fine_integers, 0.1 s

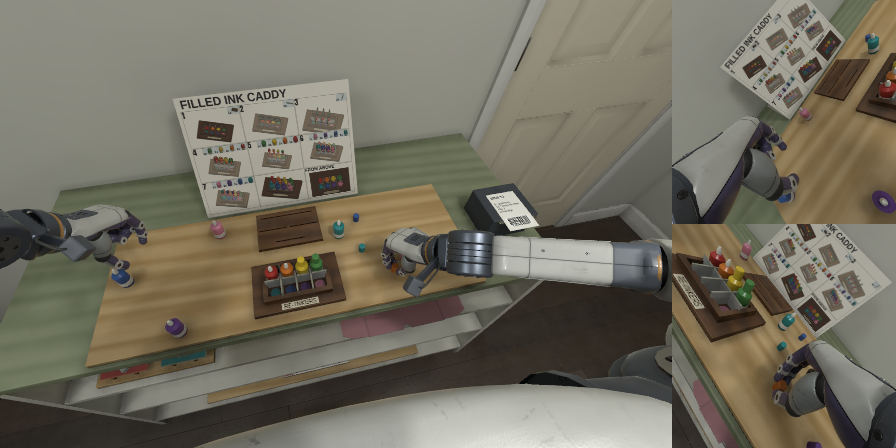R 422 -219 847, 5 2 -100, 91 41 6, 10, tips 15 32 124, 24 56 125, 7 57 126, -10 40 66, -22 39 59. L 502 292 964, 0 0 -100, -91 42 0, 24, tips 15 -19 124, 15 -74 126, 6 -43 74, -10 -40 66, -22 -40 59. Base. Camera 123 -16 1448, 59 -13 -80, -22 -98 0
42215,-21909,84677,16807,26154,715,955,1501,3182,12427,2361,5577,12517,662,5698,12567,-1021,4016,6597,-2152,3883,5943,50162,29170,96426,16864,-26483,3,2441,1497,-1943,12405,1507,-7441,12556,629,-4328,7402,-976,-4030,6618,-2157,-3953,5915,0,0,0

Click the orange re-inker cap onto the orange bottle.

42281,-21617,89277,16788,26160,709,0,1601,4482,12027,2275,5110,12362,548,5040,12280,-1022,4015,6309,-2052,3983,5643,50145,29184,96432,16864,-26484,6,2447,1506,-1930,12406,1503,-7424,12553,625,-4360,7364,-979,-4023,6600,-2168,-3965,5920,0,-4,0
